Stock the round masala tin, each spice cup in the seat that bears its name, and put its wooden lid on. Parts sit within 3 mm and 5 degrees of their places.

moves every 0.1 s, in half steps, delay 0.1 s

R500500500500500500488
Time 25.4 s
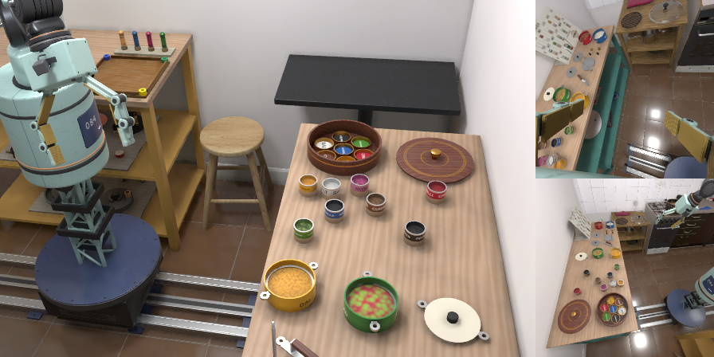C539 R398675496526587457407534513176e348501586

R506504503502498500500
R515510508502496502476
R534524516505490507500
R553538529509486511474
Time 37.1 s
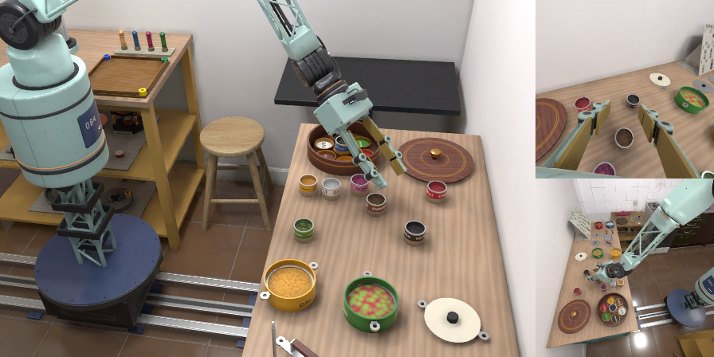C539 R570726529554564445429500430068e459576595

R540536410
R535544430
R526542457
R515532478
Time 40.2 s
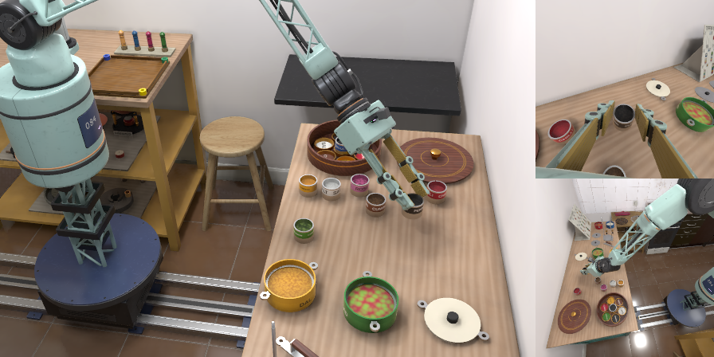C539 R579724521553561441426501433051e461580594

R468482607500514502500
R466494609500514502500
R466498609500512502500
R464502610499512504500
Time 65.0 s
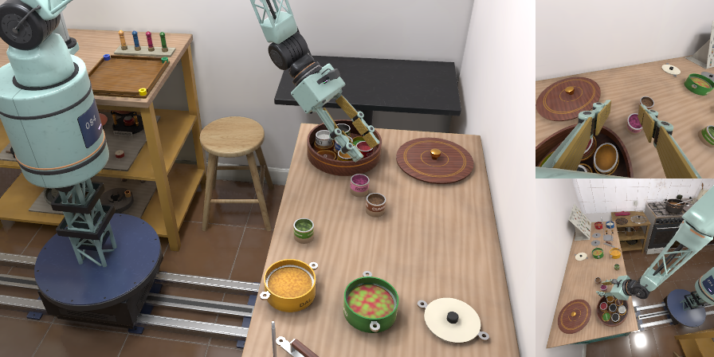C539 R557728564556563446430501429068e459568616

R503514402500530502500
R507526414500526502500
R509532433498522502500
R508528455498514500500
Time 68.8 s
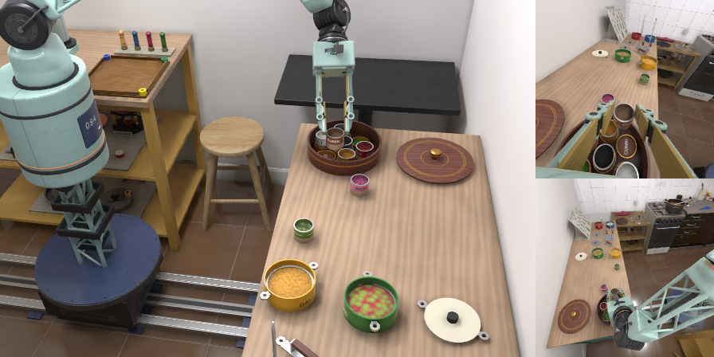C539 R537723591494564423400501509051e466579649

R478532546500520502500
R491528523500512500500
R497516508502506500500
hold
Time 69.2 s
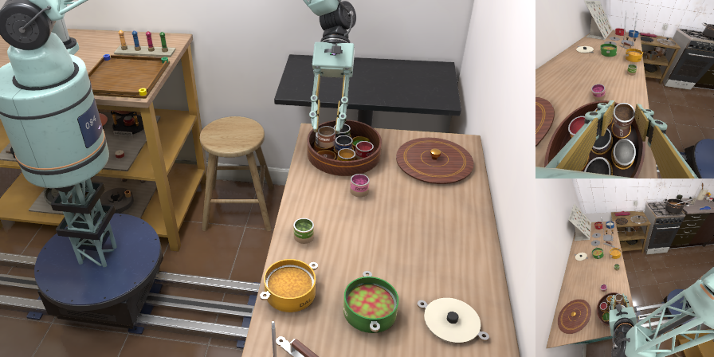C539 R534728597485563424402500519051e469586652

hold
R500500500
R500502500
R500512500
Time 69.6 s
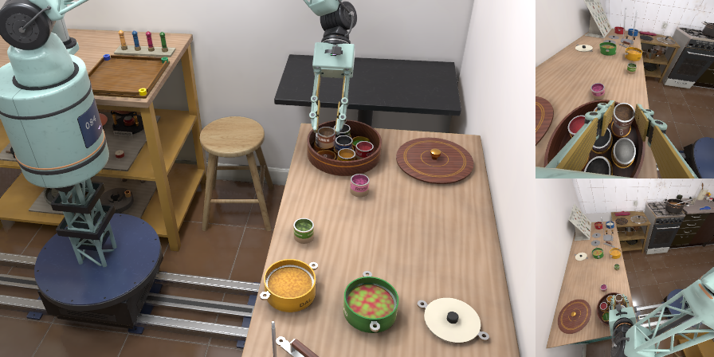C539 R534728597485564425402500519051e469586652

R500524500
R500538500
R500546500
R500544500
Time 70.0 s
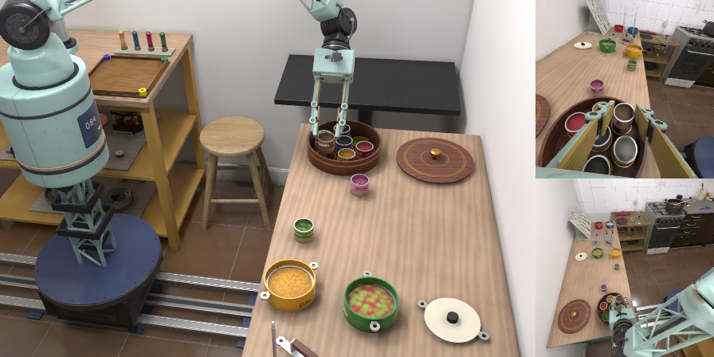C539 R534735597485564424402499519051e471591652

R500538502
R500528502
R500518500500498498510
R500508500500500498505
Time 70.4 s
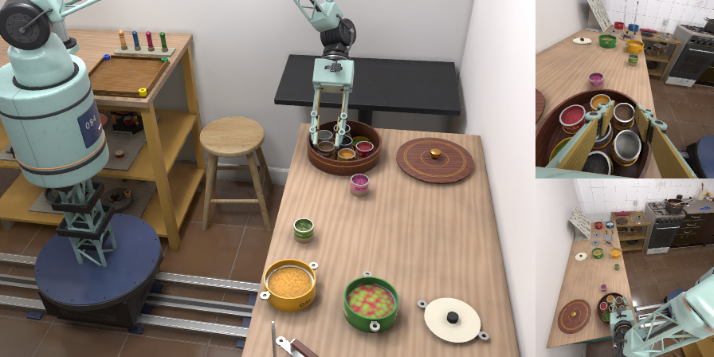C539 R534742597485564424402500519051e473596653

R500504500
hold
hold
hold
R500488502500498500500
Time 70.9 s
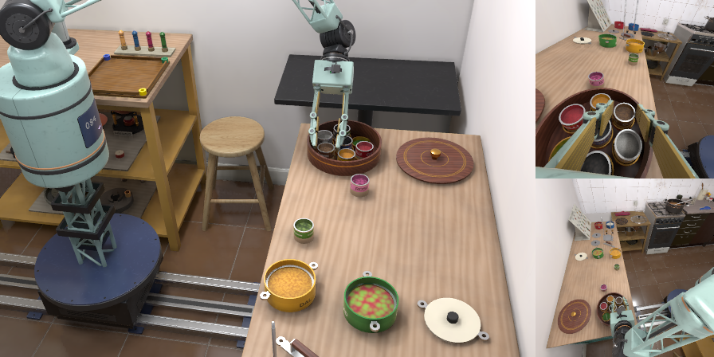C539 R534742597485564424402500519056e473596653

R498472502500496500512
R493448493502490500500
R487432474502482500500
R475436442500474500500
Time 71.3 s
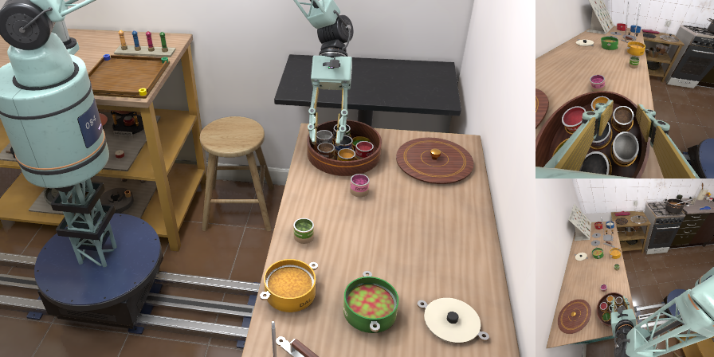C539 R534735596490564424401500514069e469585652

R467456415500470500500
R461476398500470502500
R459486398502472502500
R461494398500472502500
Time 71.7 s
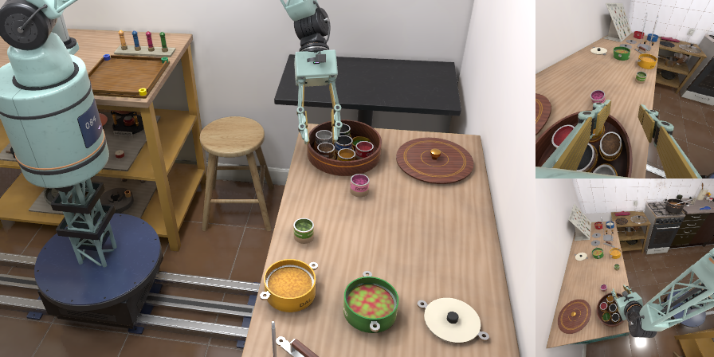C539 R527727581505564423400500494068e462572642

R461498396500472500500
R461500396500474500500
R459500394500474500500
R461500394500472500500
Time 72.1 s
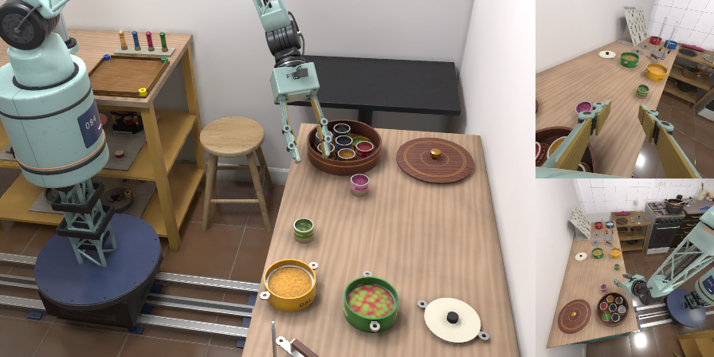C539 R518726556522564427404500471068e455561620

R461502396500472500500
R465506397500472500500
R469514397500470500500
R478528406500472500500
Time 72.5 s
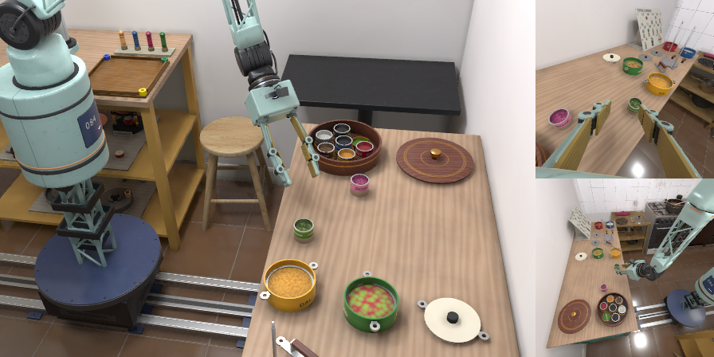C539 R510727534537564433413500452068e448559596

R490538424500476500500
R500538452500484500500
R505530474500490498500
R505514493
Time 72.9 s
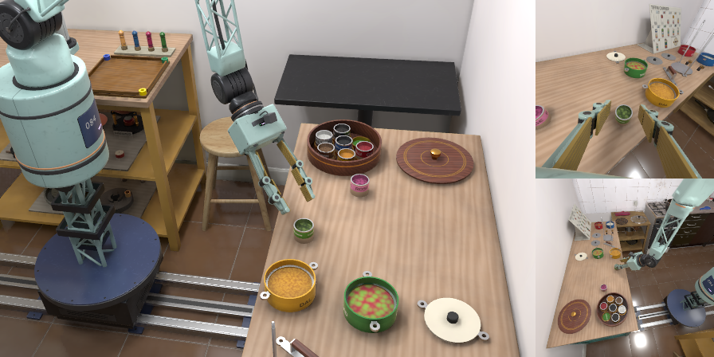C539 R508734520546565439420500440068e446563582

hold
hold
hold
R505510495
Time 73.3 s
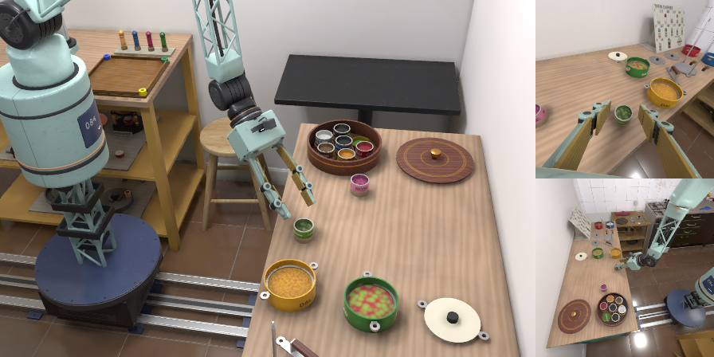C539 R508735519548564440422500438068e447565579

R507518491
R510530487
R510532487
R510530487
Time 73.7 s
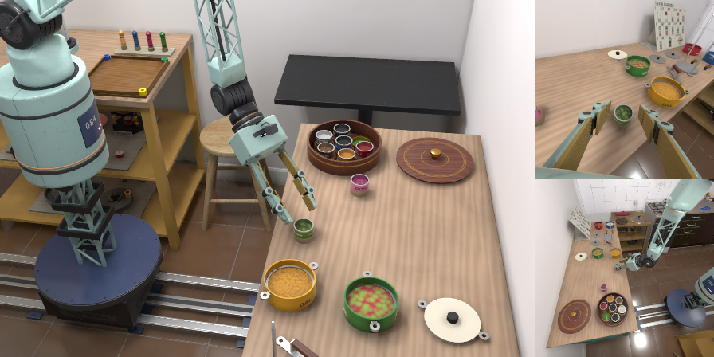C539 R509739518547565440421500438068e449569578

R507524491500500500479
R505512495
R502506498
hold
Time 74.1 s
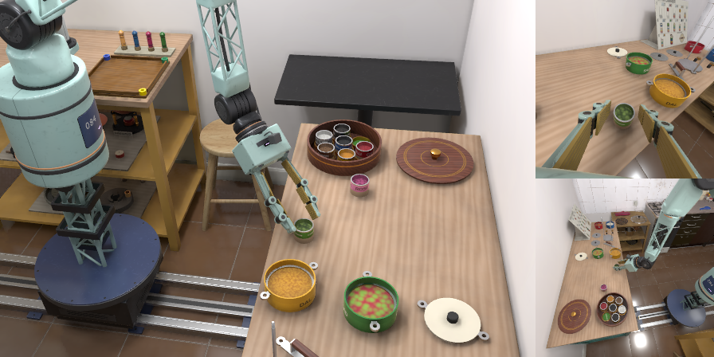C539 R511744516547564440421500438059e451574576

hold
hold
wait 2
R500490500
R502474502
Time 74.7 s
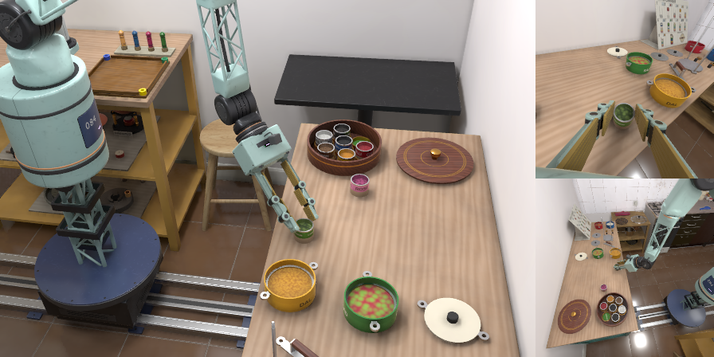C539 R511744516547564440421500438050e451573576

R503448506500496500500
R508428515500494500500
R516420534502492502500
R527422554500490502500
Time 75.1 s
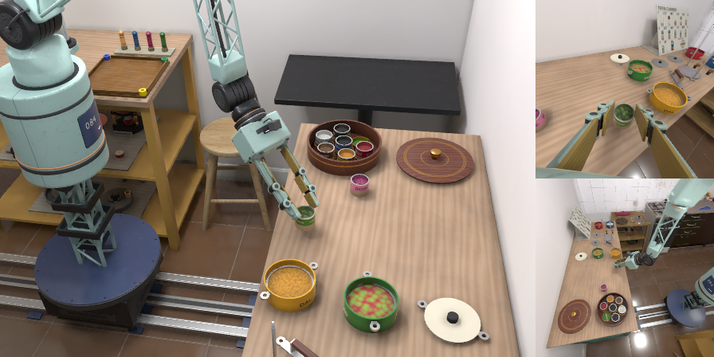C539 R513730519550565442424500435050e444561580

R537436571500488500500
R546454585500486498500
R549476593500486498500
R548488595500486500500
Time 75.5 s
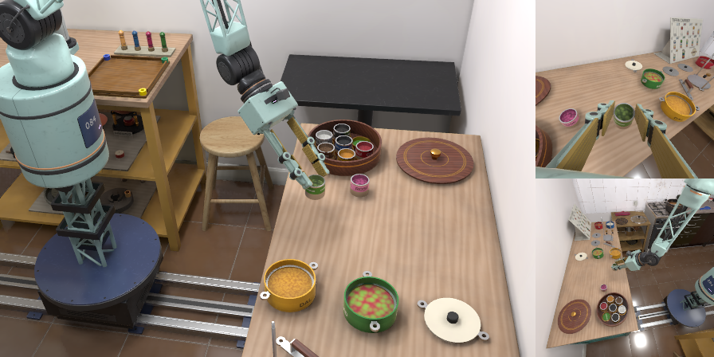C539 R520720534554565446429500429050e442553590

R548496597500484500500
R548498595500484498500
R550500595502484498500
R550500595502484500500
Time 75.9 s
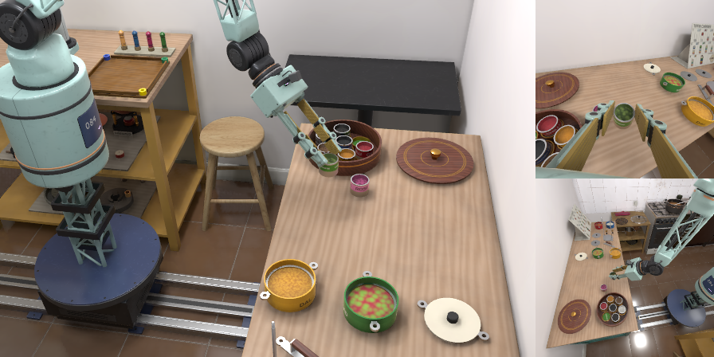C539 R531719554559564451437500423050e445552603

R548500595502484500500
R548500597500484498500
R548500597500484498500
R550500597502484498500
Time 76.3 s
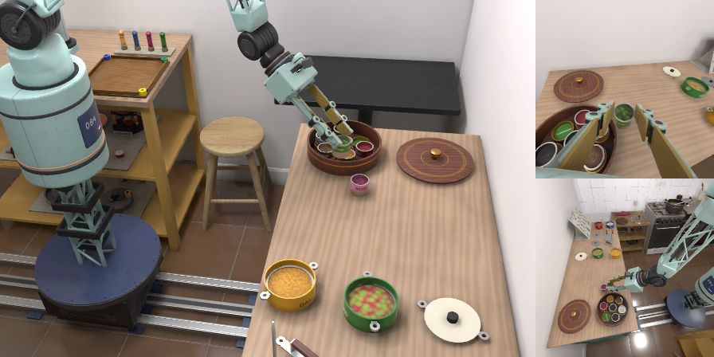C539 R542720578564564458446499416050e449554618

R548498595502486500500
R548500595502484500500
R548504597502484498500
R549510593502484498500
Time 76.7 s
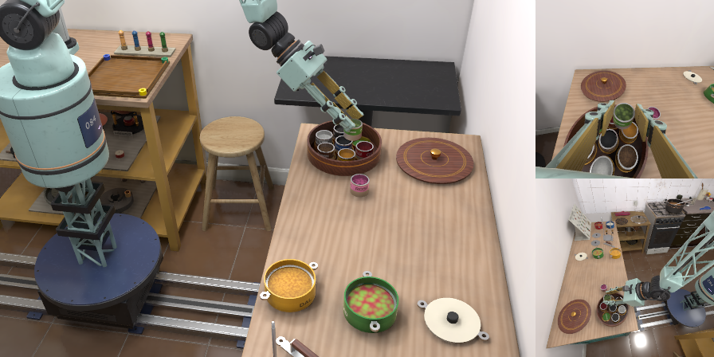C539 R553720598568565465455500411050e452556629

R542522580500484498500
R532536565500486500500
R519538537502488498500
R508528515
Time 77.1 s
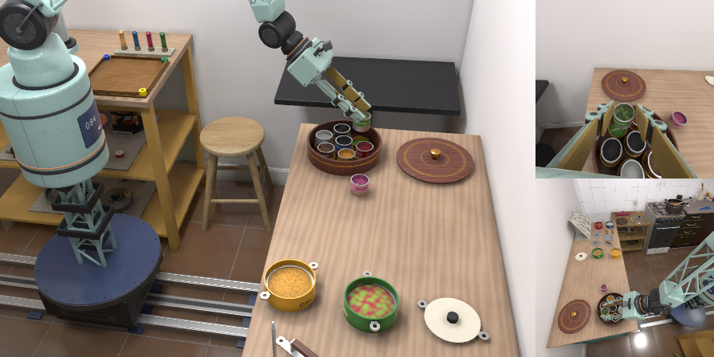C539 R560725612570565470462499408050e455560636

R500514502
hold
R498500498
R500500498
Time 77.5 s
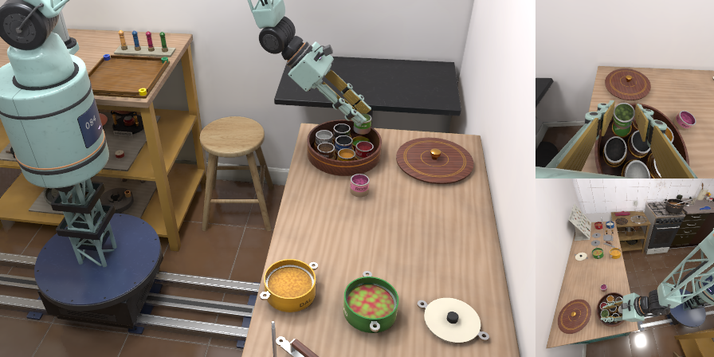C539 R560728612571565473464500407050e457563635

hold
hold
R500512500
R500526500
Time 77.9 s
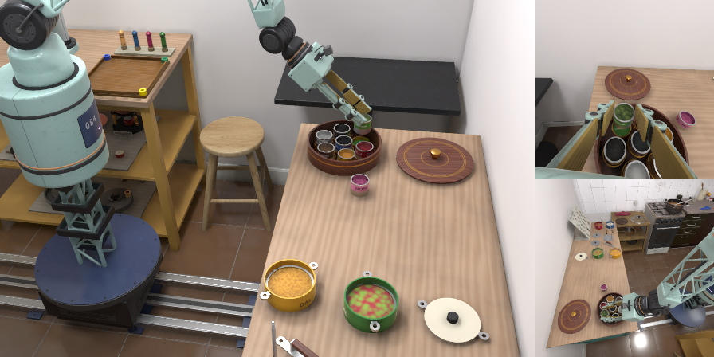C539 R560729612571565473464500407050e458564635

R500540498
R500544500
R500542500
R500536500
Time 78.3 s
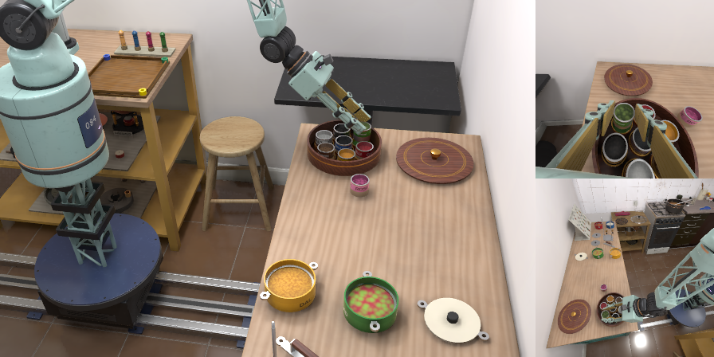C539 R560737612571565473464500407050e461569635

R500526500
R500518500500498500510
R500512500500500500505
R500506500500500500500
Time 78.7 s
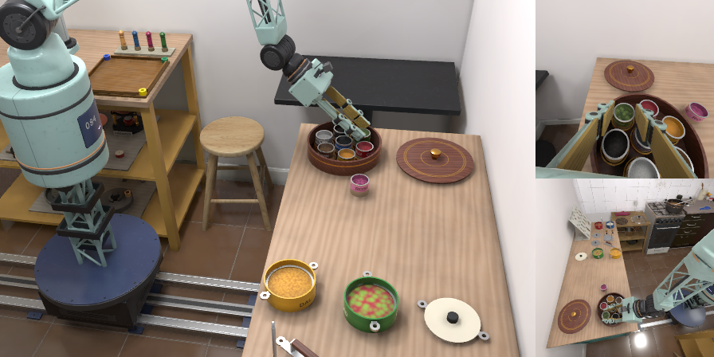C539 R560742612571564473464500407051e465575635

hold
hold
hold
hold
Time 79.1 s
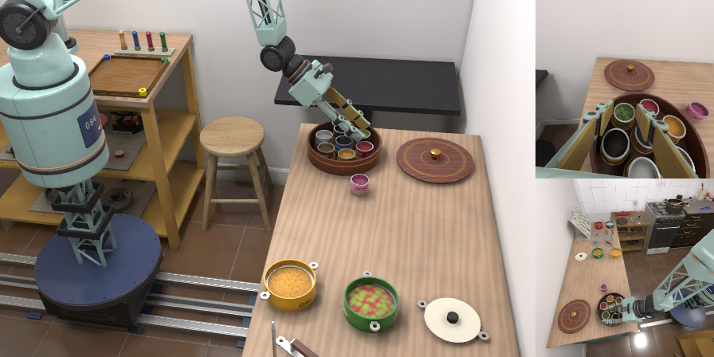C539 R560742612571564473464500407056e465575635

R498490500
R498476500500500500496
R504456497
R519444492500502500500
R547444480
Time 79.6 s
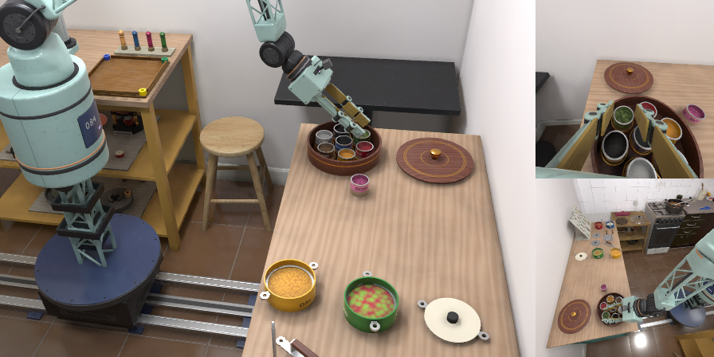C539 R561736612572564473464500407052e461569635

R573458469498504500500
R589476463498504498500
R593488464
R594496460499502496500
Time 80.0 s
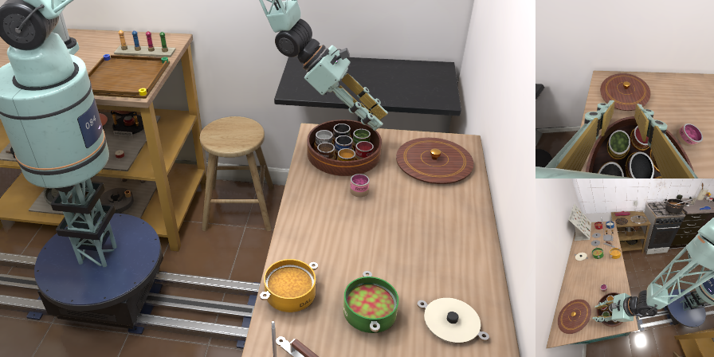C539 R577728606571564470462500408052e462571631

R594504460499502496500
R592512461499502496500
R588520461
R577534466499502494500
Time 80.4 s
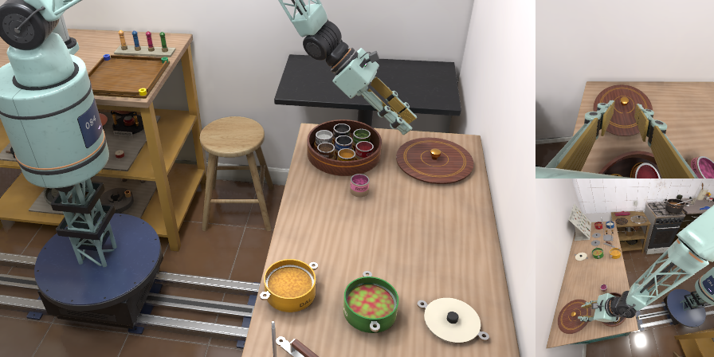C539 R594729598571563469460499408052e466579628

R560540473
R536536484
R519526490
hold
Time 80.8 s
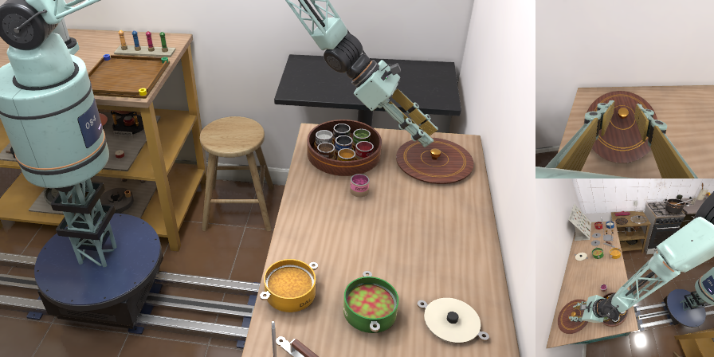C539 R608736592571562468459500409052e473593625

R502506500
hold
hold
R504512499
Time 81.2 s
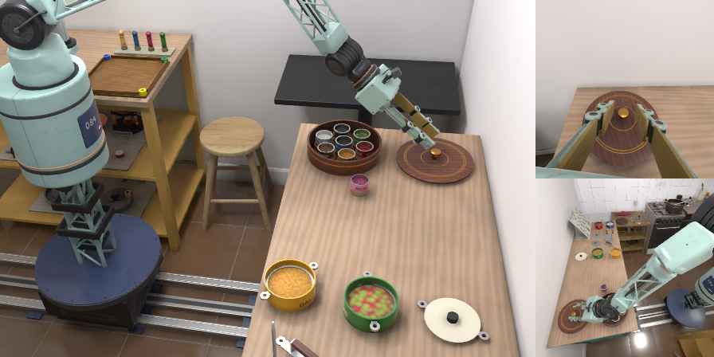C539 R608738592572561468459500409052e473594624

R509522495
R515536492
R519540492
R517536494
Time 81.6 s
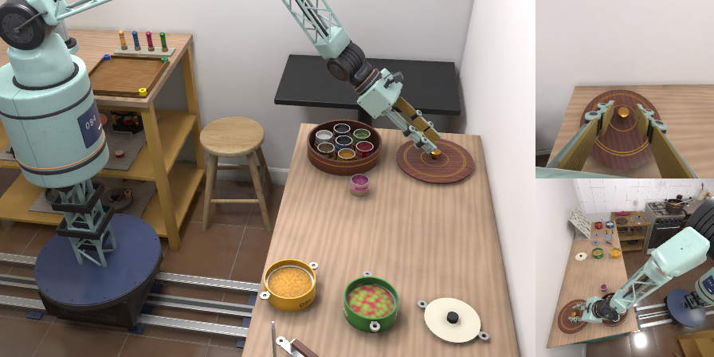C539 R610742591572562468459500409052e475598624

R513526496500500498471
R506514497
R504510499
hold
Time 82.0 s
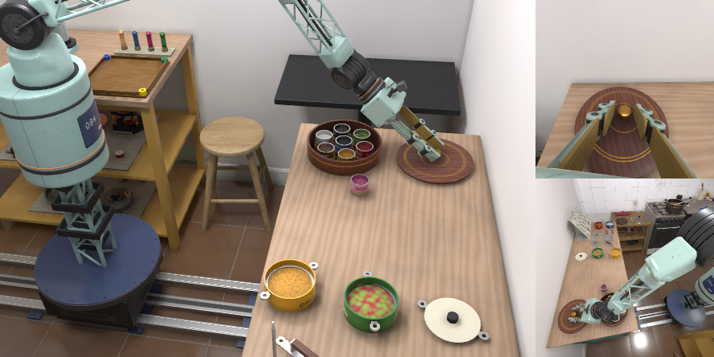C539 R613748590572561468459500409034e477605623

hold
hold
hold
R500488500
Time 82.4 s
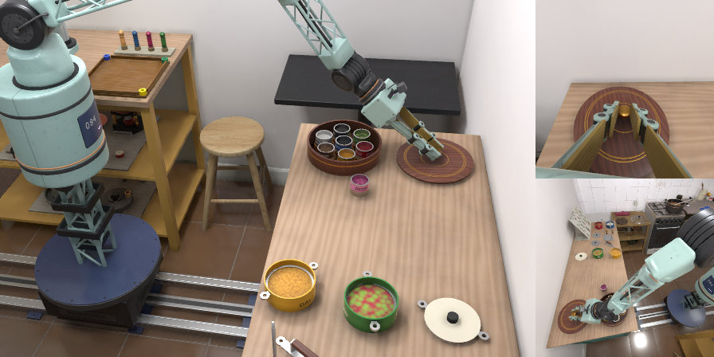C539 R613748590572561468459500409028e477605623

R498472500
R488442500
R473420505
R450416510500500502500
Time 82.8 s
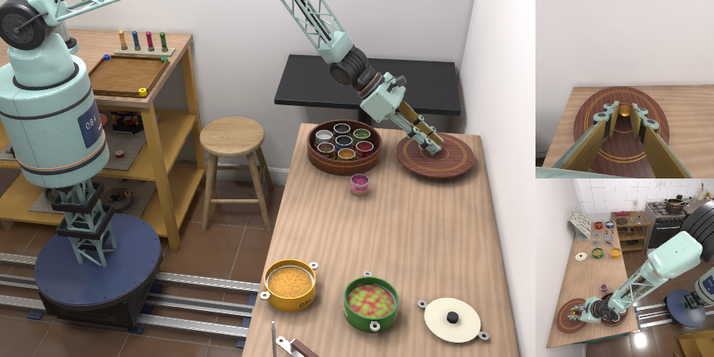C539 R610738591573561468460501409028e474596623

R429424515
R409444519
R396464521
R393482520
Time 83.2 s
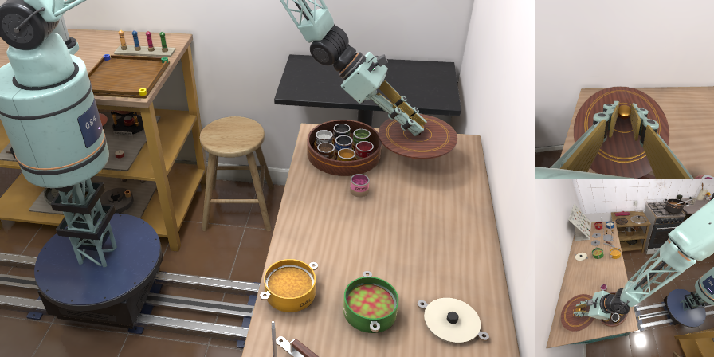C539 R592726594573560469460501408028e465577625

R393494520
R390498522
R390500522499500504500
R390502522
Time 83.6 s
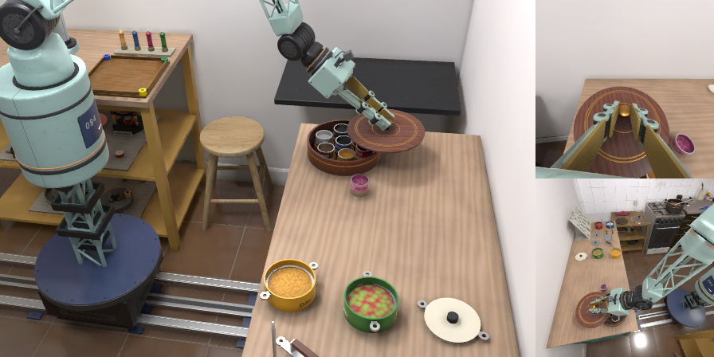C539 R572725599573560469460501408028e460568627

R393508520
R401518520
R419526516
R450532510
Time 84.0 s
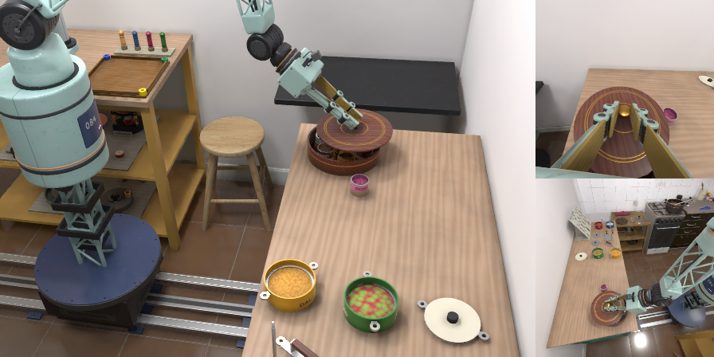C539 R551727603573561469461500408028e457562630

R477528505
R492518501
hold
hold
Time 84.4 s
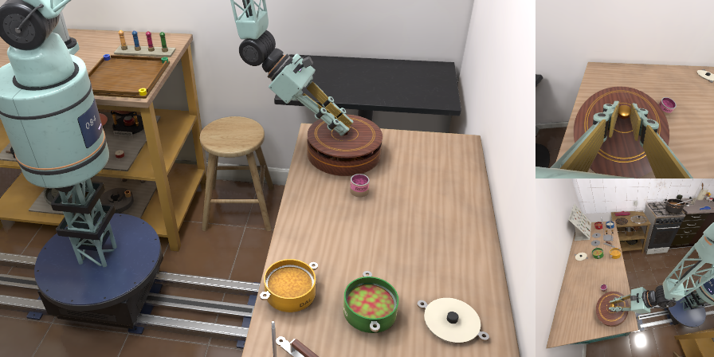C539 R546732604572561468460500408028e459565631

hold
R500502500
R500508502
R498510502
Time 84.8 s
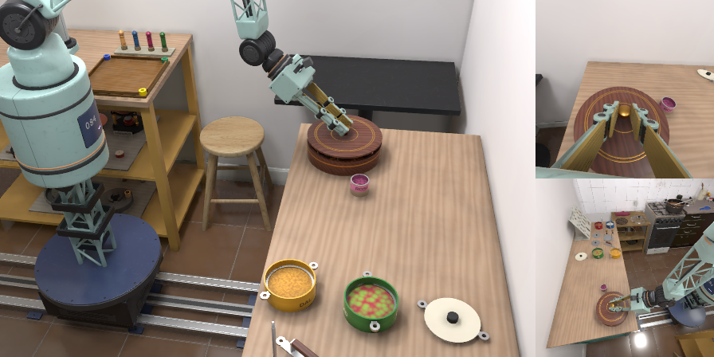C539 R546733604572562468460500408028e459565631

R498510500
R498508500
R500506500
R500504502
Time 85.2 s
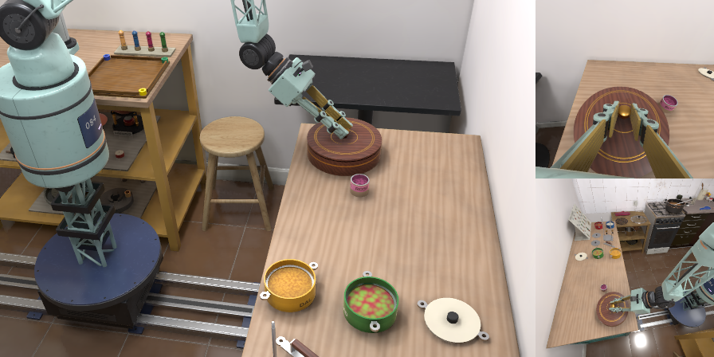C539 R546736604572562468460500408028e460568631

R500504500500500500511
hold
hold
hold
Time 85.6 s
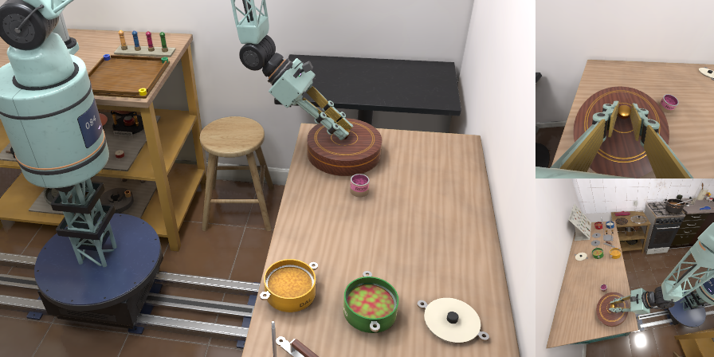C539 R546736604572562469460500408040e461568631

hold
hold
R496488503500500500515
R489472505500500500530
R479446509
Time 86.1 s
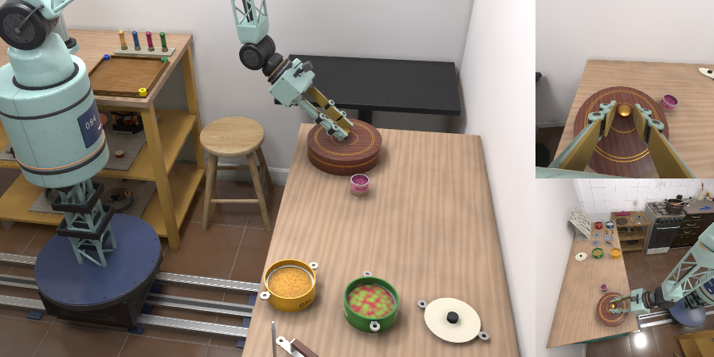C539 R546735604572562468460500408049e460568631

R470426512500500500523
R457412519
R449408522500500500521
R447414523
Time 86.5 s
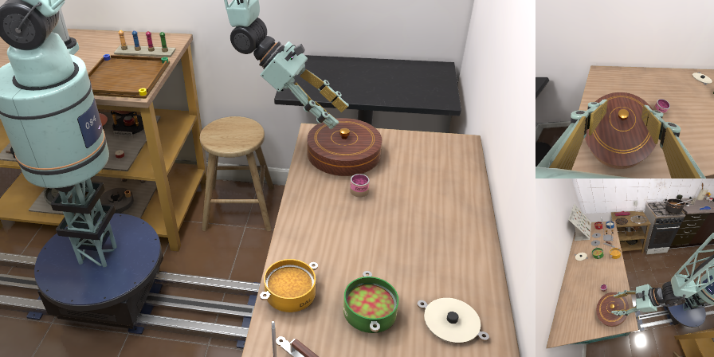C539 R539721607573561469461500408086e451554634

R449426522
R462448515
R477470509
R492488503
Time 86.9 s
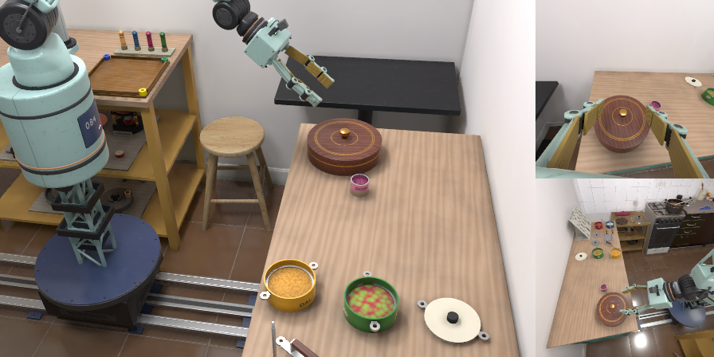C539 R528704612573561469461500408100e437538637

R498496502
hold
hold
hold
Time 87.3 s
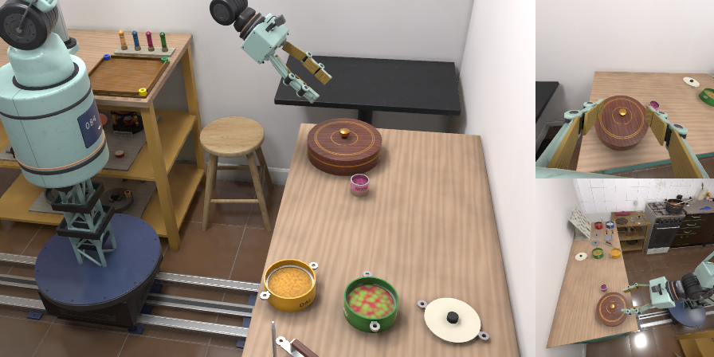C539 R528703612573561469461500408100e436538638

hold
hold
hold
hold
